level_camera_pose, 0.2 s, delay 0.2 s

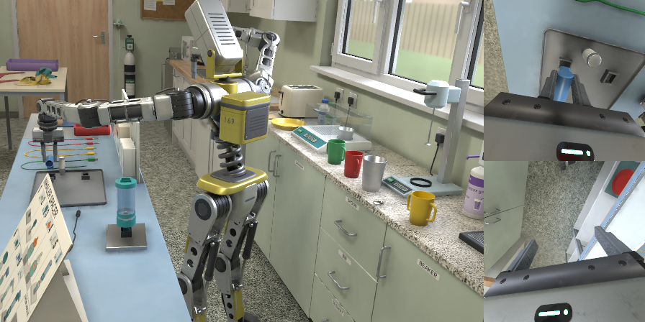R -151 345 2270, 0 100 0, -63 0 -78, 110. L -710 648 1879, 0 100 0, 96 1 29, 28. Base. Camera 1595, 2 31 95, 100 -6 0
R462586817500600500437500422110 L323662720500600500596501529028 B500500500

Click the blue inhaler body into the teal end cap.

L323658720500600500596500529016
